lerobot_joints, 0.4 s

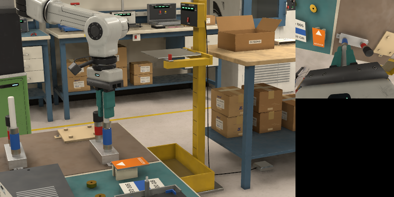R joints 28 76 -93 52 81 -79 -74, 1001 -86 1000, 0 0 -100, -99 -17 0, 15. Torso joints 580. Base. Camera 2048 -702 1345, -79 57 -25, 59 81 -2
{"j1.pos": 27.7, "j2.pos": 76.2, "j3.pos": -92.9, "j4.pos": 52.2, "j5.pos": 80.7, "j6.pos": -79.4, "j7.pos": -74.0, "grip.pos": 16, "t1.pos": 580.1, "forward.pos": 0.0, "left.pos": 0.0, "turn_left.pos": 0.0}

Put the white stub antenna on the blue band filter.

{"j1.pos": 27.8, "j2.pos": 75.1, "j3.pos": -91.0, "j4.pos": 52.2, "j5.pos": 78.7, "j6.pos": -80.2, "j7.pos": -21.0, "grip.pos": 0, "t1.pos": 580.2, "forward.pos": -0.1, "left.pos": 0.0, "turn_left.pos": 0.0}
